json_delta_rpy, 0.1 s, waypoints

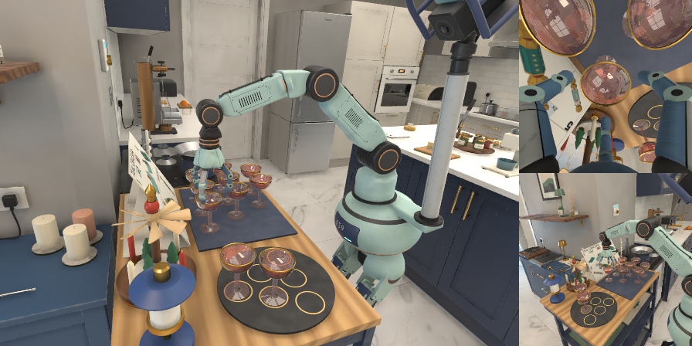R 594 -52 150, 1 0 -100, -49 87 0, 103, tips 0 -60 147, 52 30 147, -51 30 147. Base. Camera 792 816 585, -36 -85 -38, -93 37 6

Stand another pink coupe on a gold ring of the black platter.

{"arm": {"position": {"x": -0.3, "y": 1.0, "z": -7.5}, "rotation": {"roll": 0.3, "pitch": 0.0, "yaw": -0.7}, "thumb": {"thumb_x": 0.0, "thumb_y": -0.4, "thumb_z": 0.1}, "index": {"index_x": 0.9, "index_y": -0.2, "index_z": -0.8}, "middle": {"middle_x": -0.6, "middle_y": -0.4, "middle_z": -0.7}}, "base": {"forward": 0.1, "left": 0.0, "turn_left": 0.0}}
